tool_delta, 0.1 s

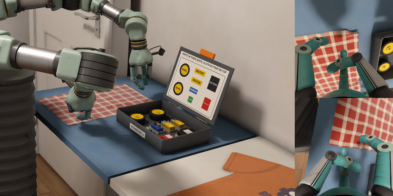R -194 674 1520, -18 80 57, 94 -3 34, 39, tips 0 29 102, 41 24 147, -5 3 146. L 28 644 1756, 18 98 -4, 81 -17 -56, 39, tips 0 -28 102, 40 -23 147, -7 -4 147. Base. Camera 1494, 2 37 93, 100 -6 0

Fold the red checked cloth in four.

R523521479498484526499t500500500i500500500m500499500 L499445473508499434501t500500500i500500500m500500500 B500500500
